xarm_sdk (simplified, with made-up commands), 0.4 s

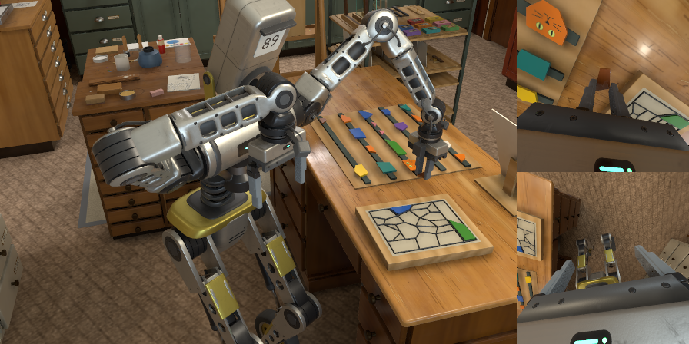R 318 -126 352, 0 0 -100, 0 -100 0, 110. L 284 519 71, -1 0 -100, 98 -21 -1, 24. Base. Camera 925 -707 931, -64 55 -54, 68 73 -5
right.set_servo_cartesian([317.7, -125.5, 351.9, 180.0, 0.0, 0.0])
right.set_gripper_position(850)
left.set_servo_cartesian([283.9, 518.5, 70.7, -179.3, 0.0, 77.6])
left.set_gripper_position(187)
base.move(0.0, 0.0, 0.0)

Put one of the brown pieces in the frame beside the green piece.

right.set_servo_cartesian([317.6, -125.6, 352.0, 180.0, 0.0, 0.0])
left.set_servo_cartesian([368.6, 434.5, 68.7, -179.7, 0.2, 58.4])
left.set_gripper_position(164)
base.move(-0.2, 0.0, 0.0)
